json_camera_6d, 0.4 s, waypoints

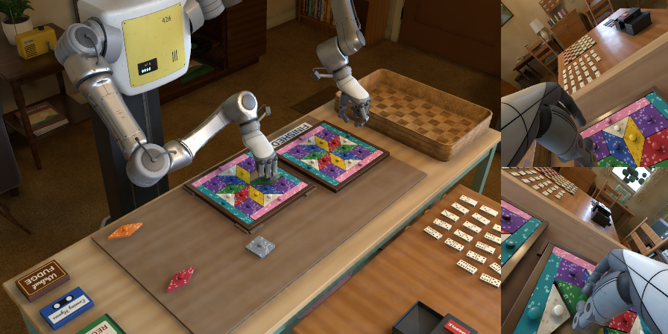R 49 29 1717, 3 81 58, 50 49 -71, 2, tips 17 38 123, 19 64 124, 7 48 73, -11 44 65. L 319 -138 1766, 0 80 60, -76 -39 52, 11, tips 17 -32 122, 18 -70 124, 7 -47 80, -11 -44 71. Base. Camera 1092, 0 -80 -60
{"right": {"position": [0.049, 0.029, 1.717], "rotation": [0.863, -0.315, 0.395, 0.504, 0.492, -0.710], "gripper": 0.002, "thumb": [0.017, 0.038, 0.123], "index": [0.019, 0.064, 0.124], "middle": [0.007, 0.048, 0.073], "ring": [-0.011, 0.044, 0.065]}, "left": {"position": [0.319, -0.138, 1.766], "rotation": [-0.650, 0.453, -0.610, -0.760, -0.388, 0.522], "gripper": 0.011, "thumb": [0.017, -0.032, 0.122], "index": [0.018, -0.070, 0.124], "middle": [0.007, -0.047, 0.080], "ring": [-0.011, -0.044, 0.071]}, "base": [0.000, 0.000, 0.000]}

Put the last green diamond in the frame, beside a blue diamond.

{"right": {"position": [0.049, 0.038, 1.723], "rotation": [0.863, -0.315, 0.395, 0.505, 0.493, -0.709], "gripper": 0.000, "thumb": [0.017, 0.041, 0.122], "index": [0.019, 0.061, 0.123], "middle": [0.007, 0.048, 0.073], "ring": [-0.011, 0.045, 0.065]}, "left": {"position": [0.319, -0.138, 1.766], "rotation": [-0.650, 0.454, -0.609, -0.760, -0.388, 0.522], "gripper": 0.011, "thumb": [0.017, -0.032, 0.122], "index": [0.018, -0.070, 0.124], "middle": [0.007, -0.047, 0.080], "ring": [-0.011, -0.044, 0.070]}, "base": [0.000, 0.000, 0.000]}
